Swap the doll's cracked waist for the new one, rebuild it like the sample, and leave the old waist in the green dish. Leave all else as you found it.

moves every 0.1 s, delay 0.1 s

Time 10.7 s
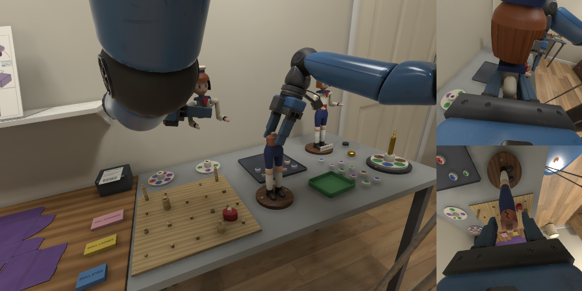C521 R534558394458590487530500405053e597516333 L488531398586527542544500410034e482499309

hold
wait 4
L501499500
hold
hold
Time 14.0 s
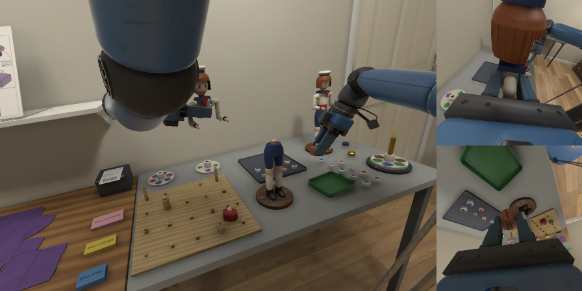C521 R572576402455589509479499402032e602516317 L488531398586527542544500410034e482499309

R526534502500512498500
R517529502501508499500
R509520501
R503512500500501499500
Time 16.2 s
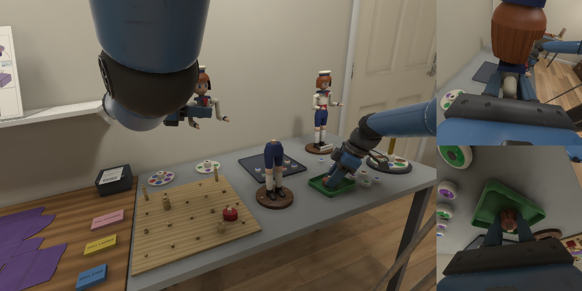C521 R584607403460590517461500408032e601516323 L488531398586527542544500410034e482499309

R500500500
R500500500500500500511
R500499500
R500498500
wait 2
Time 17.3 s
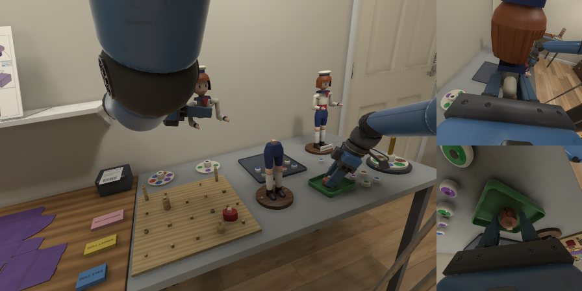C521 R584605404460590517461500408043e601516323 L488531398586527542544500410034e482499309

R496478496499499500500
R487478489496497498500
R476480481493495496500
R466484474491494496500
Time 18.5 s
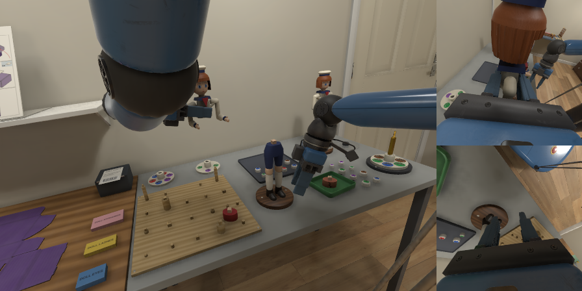C521 R541589371467594501478493403043e612515312 L488531398586527542544500410034e482499309

R454499481508498505500
R454500489507499505500
R452501496505499505500
R451501505502498504500
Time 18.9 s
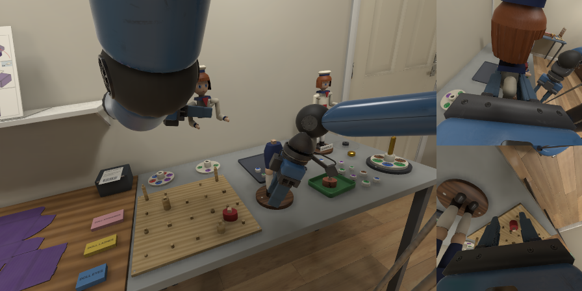C521 R524589365461592510480502402043e613515317 L488531398586527542544500410034e482499309

R453502512500498503500
R460505514499498502500
R469508513499498502500
R482508508
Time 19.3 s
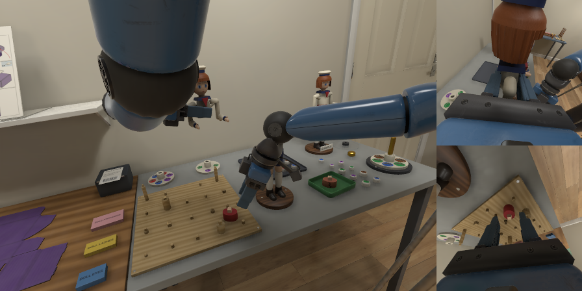C521 R504591370458590508483501401043e598516326 L488531398586527542544500410034e482499309

R492507503
hold
hold
hold
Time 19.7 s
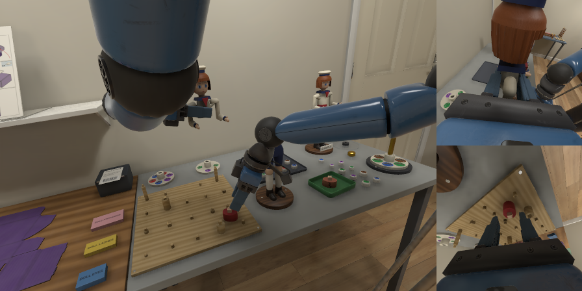C521 R501594371457590508484501401043e593516329 L488531398586527542544500410034e482499309

R500500500
hold
hold
hold
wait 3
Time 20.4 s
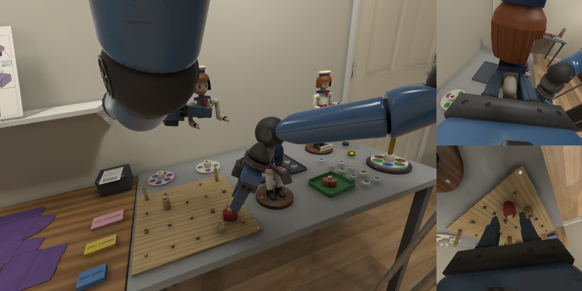C521 R501594371457590508484501401043e593516329 L488531398586527542544500410034e482499309

R501499500
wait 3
R497508500
R493517501
R490522502
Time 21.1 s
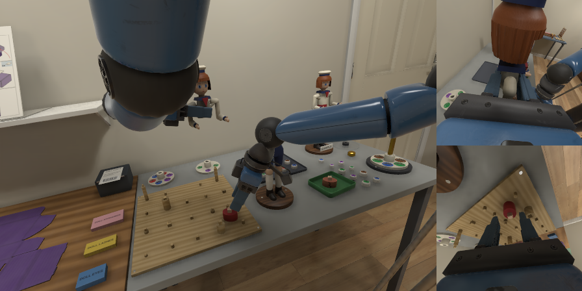C521 R500596371457590508483501401043e590515331 L488531398586527542544500410034e482499309

R490522502
R492516501
R496508500
R499503500
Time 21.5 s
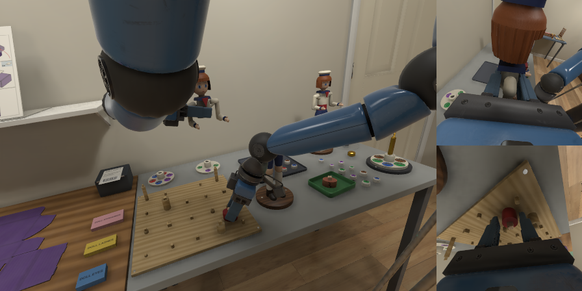C521 R496604372457590508483501401043e584514334 L488531398586527542544500410034e482499309

hold
hold
hold
R500500499499500500480
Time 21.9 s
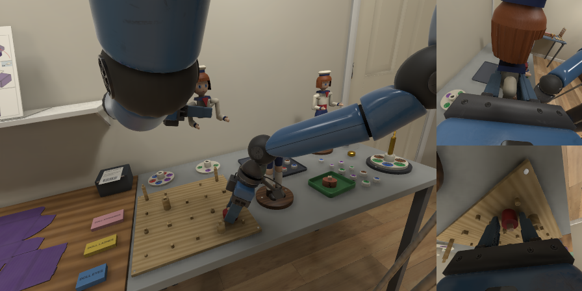C521 R496605372457590508483501401043e583514334 L488531398586527542544500410034e482499309

R499501499
hold
hold
hold
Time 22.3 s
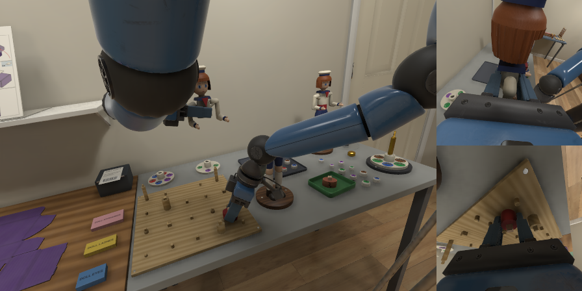C521 R496605372457590507484500401032e583514334 L488531398586527542544500410034e482499309

hold
hold
R500496500
R500492500
R501486500
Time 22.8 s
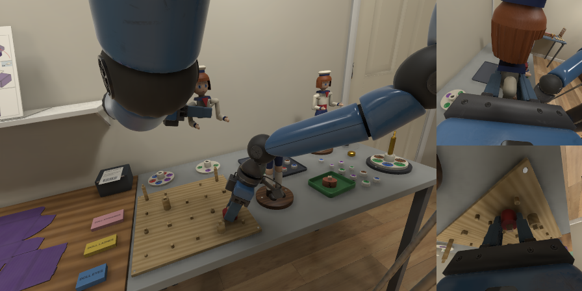C521 R496604372457590507483500401032e583514334 L488531398586527542544500410034e482499309

R503479501500499500500
R507469503500497500500
R512462506499495501500
R517458509498493501500
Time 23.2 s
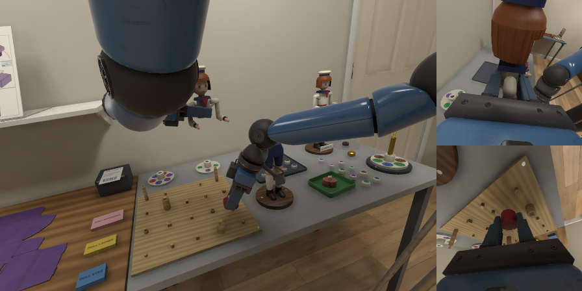C521 R498593373456590506486500401032e588515332 L488531398586527542544500410034e482499309

R520455511498492501500
R522455512498491500500
R523456513499490500500
R524457514500489500500
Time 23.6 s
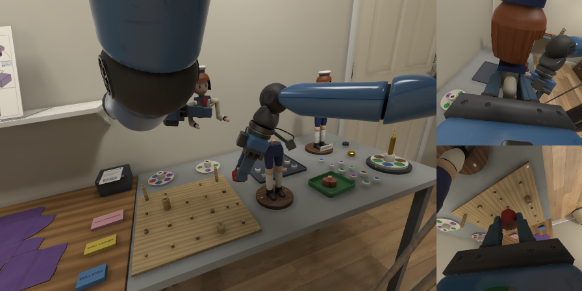C521 R507573378455589497499497400032e595516330 L488531398586527542544500410034e482499309

R526458515500488500500
R528461516501488500500
R530465518501488499500
R534473520501488499500
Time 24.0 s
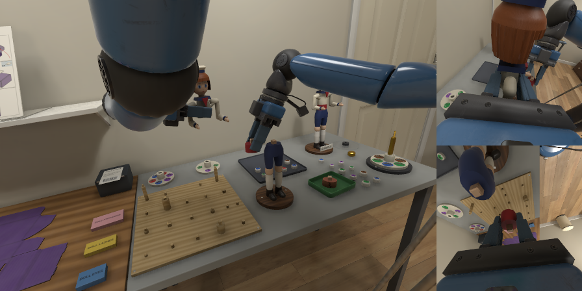C521 R519556385456589491517498401032e596516330 L488531398586527542544500410034e482499309

R536483520501489499500
R531493516501492499500
R522500511501495499500
R511504505
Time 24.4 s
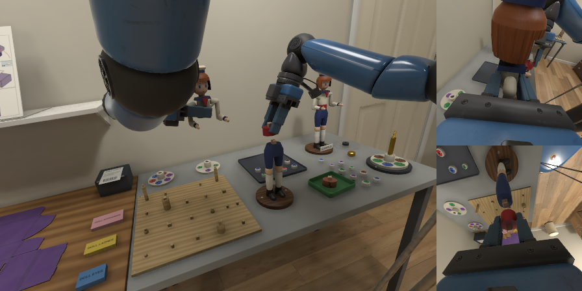C521 R532550393459590486531499405032e596515334 L488531398586527542544500410034e482499309

R503504501
R500502500
hold
hold
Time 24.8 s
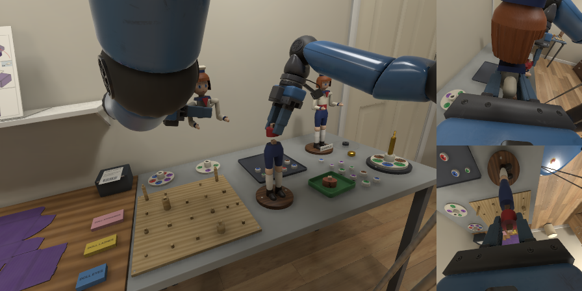C521 R534551394459590486532499405032e596515334 L488531398586527542544500410034e482499309

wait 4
R500500500
R501502500
R501503500
R501504500
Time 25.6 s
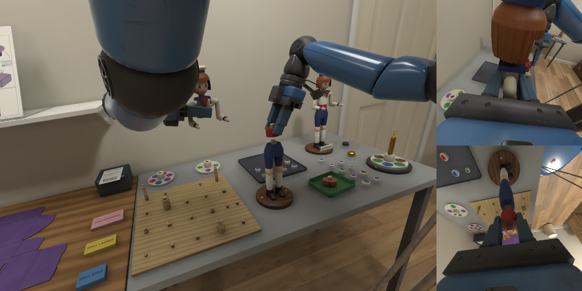C521 R534551394459590486532499405032e596515334 L488531398586527542544500410034e482499309

R500505500
R500505499
R500504499500501501500
R501504500
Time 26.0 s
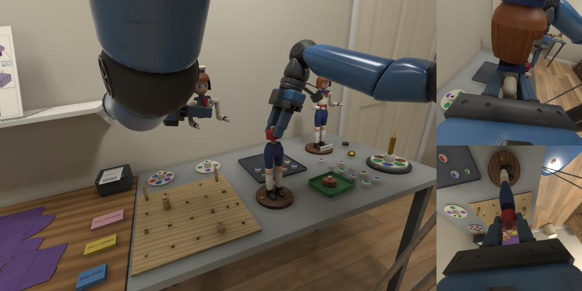C521 R534554394459590486532499405032e596516334 L488531398586527542544500410034e482499309

R501505500
R500505499
R500505499
R500505500
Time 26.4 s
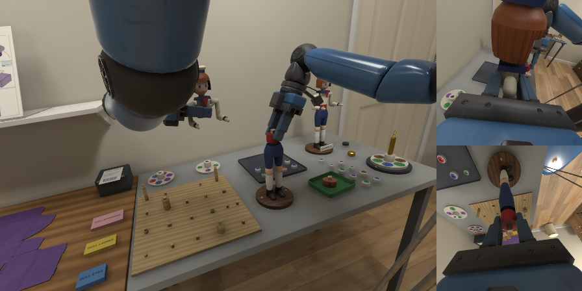C521 R534556394458590486531499405032e597516333 L488531398586527542544500410034e482499309

R500504500
R501503500
R501502499
hold
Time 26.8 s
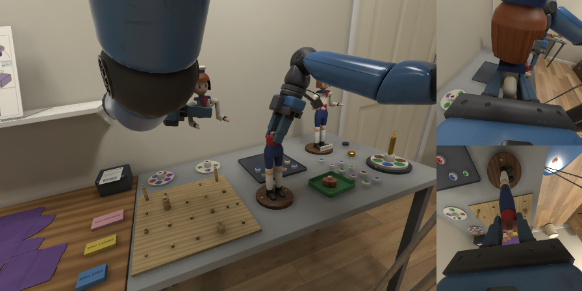C521 R534558394458590486531500405032e597516333 L488531398586527542544500410034e482499309

hold
hold
R500500500500500500517
hold
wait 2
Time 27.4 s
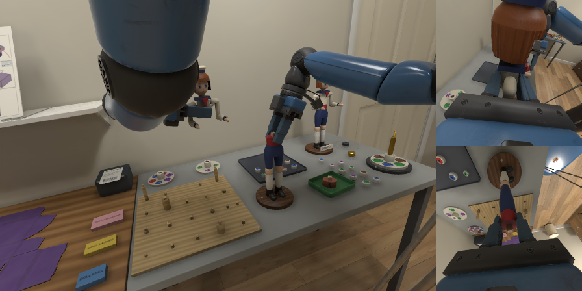C521 R534558394458590486531500405032e597516333 L488531398586527542544500410034e482499309

R500499500
hold
hold
hold
R501495500
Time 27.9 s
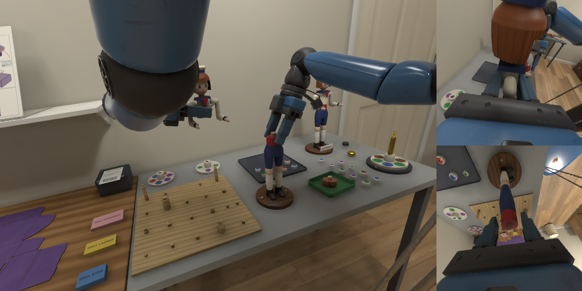C521 R534558394458590486531500405049e597516333 L488531398586527542544500410034e482499309

R502489500 L504499499
R504481502500499500500 L523500498500501500500
R507475507501498500500 L544501496501503500500
R510476522503497502500 L555502495501505500500
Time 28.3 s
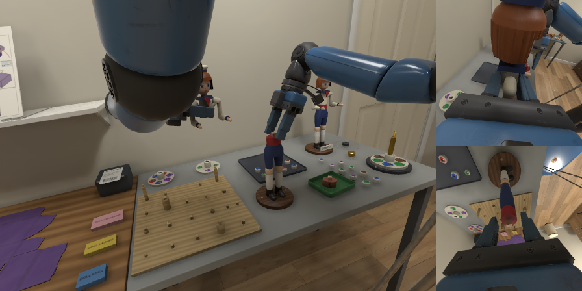C521 R535553395458590486531500405049e597516334 L492531398587527542543500410034e484501307

R511483536504496502500 L557502495500505500500
R509494547501498500500 L555503496500505500500
R507502551498501498500 L553505496500505499500
R505505546498504498500 L549511496500504499500
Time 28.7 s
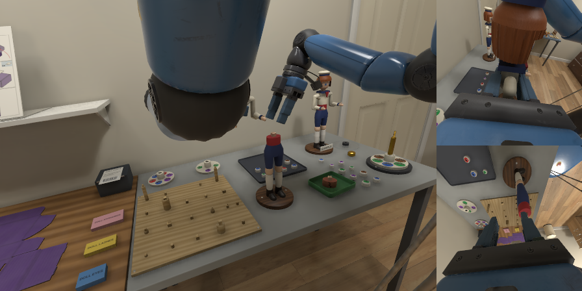C521 R539546409457590487535503406049e593513345 L517533396589528535537501407034e495506303

R504505536498504499500 L544516496500504500500
R502502519 L531519496501503500500
L518519497
L507517497500501500500
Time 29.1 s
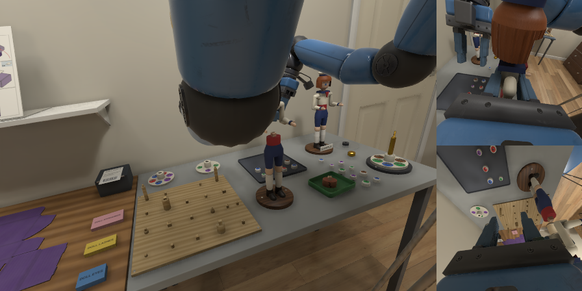C521 R540548425458590486531499405049e590509359 L536540396591527530531501405034e502508302

L502513498
L499509500500500500500
L499506501
hold
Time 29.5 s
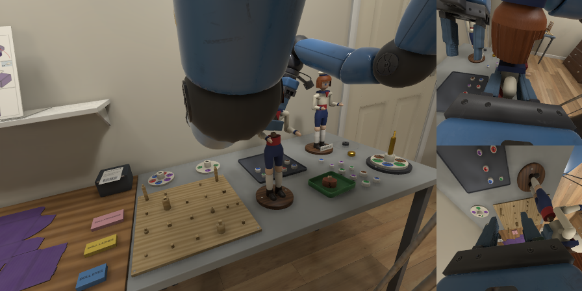C521 R540548425459590486531500405049e590509358 L538546395592527529530501405034e502507304

hold
hold
hold
hold
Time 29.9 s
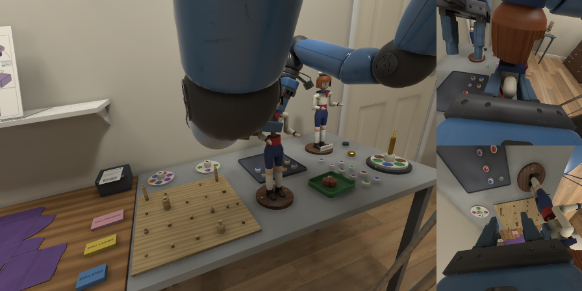C521 R540548425458590486531500405049e590509358 L538547395592527529530501405034e502507304

R500500500
L500501499
L500502499
L500503499
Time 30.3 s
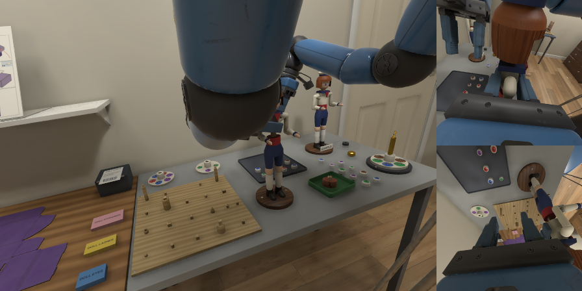C521 R540548425459590486531500405049e590509358 L538547395592527529530501405034e502507304

L500503500
L500503500
L500504500
L500504500
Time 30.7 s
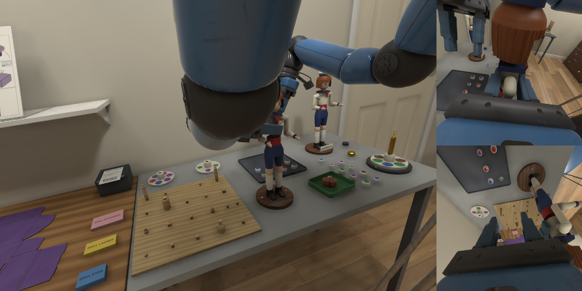C521 R540548425459590486531500405049e590509358 L538549395592527529530501405034e502507305

L500504500
L500503500
L500503500
hold
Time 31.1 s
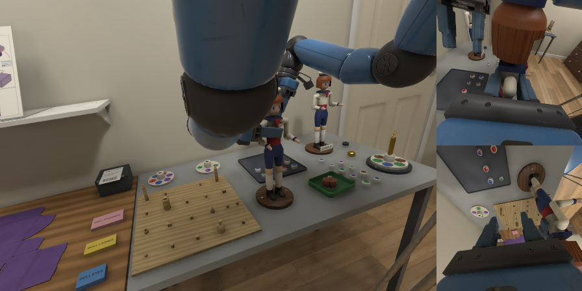C521 R540548425459590486531500405049e590509358 L538551395592527529530501405034e502506306

L500500499
hold
hold
L500499499500500500522
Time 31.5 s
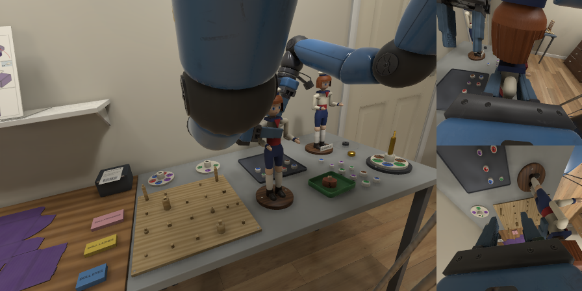C521 R540548425459590486531500405049e590509358 L538551395592527529530501405034e502506306

hold
L500499500
hold
hold
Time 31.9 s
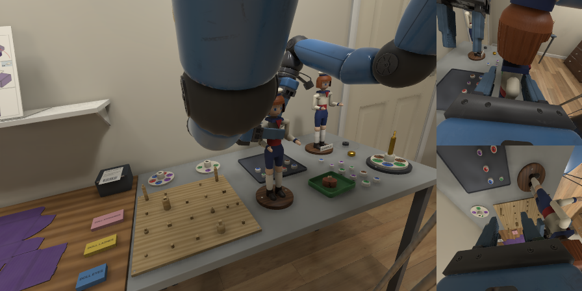C521 R540548425459590486531500405049e590509358 L538551395592527529530501405056e502506306

L499499500
L496498498
L490497497
L480495494
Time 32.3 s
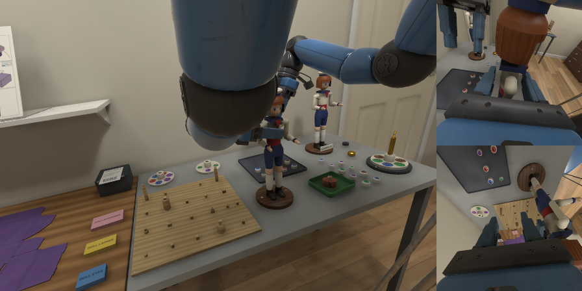C521 R540548425458590486531500405049e590509358 L536551395592527529530501405056e501506305

L471492492
L465490490
L463489489
L467490490
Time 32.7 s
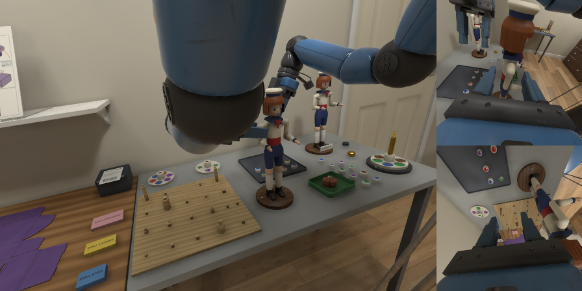C521 R540548425458590486531500405049e590509358 L523547391592527530531501405056e498507303

L474492492
L482495494
L490497496
L496498499
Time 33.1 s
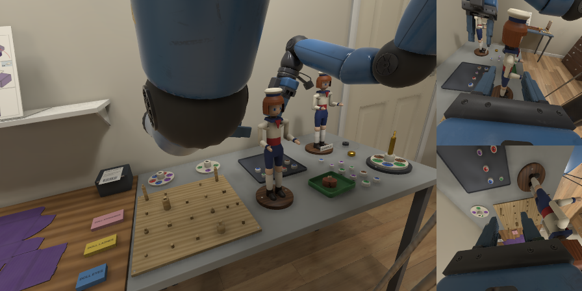C521 R540548425459590486531500405049e590509358 L513544387592527530531501405056e494507301

L499499500
hold
hold
hold
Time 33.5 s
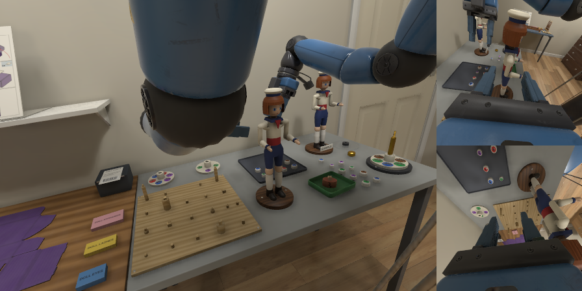C521 R540548425459590486531500405049e590509358 L512544387592527529530501405056e493507301

hold
hold
hold
hold
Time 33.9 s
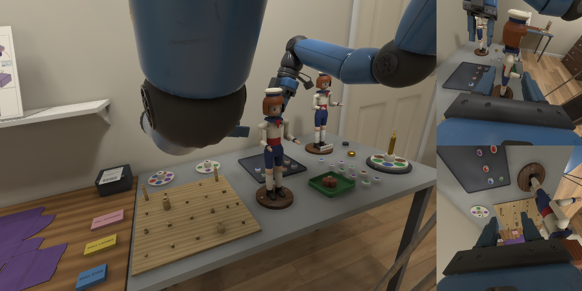C521 R540548425459590486531500405049e590509358 L512544387592527529530501405056e493507301

done
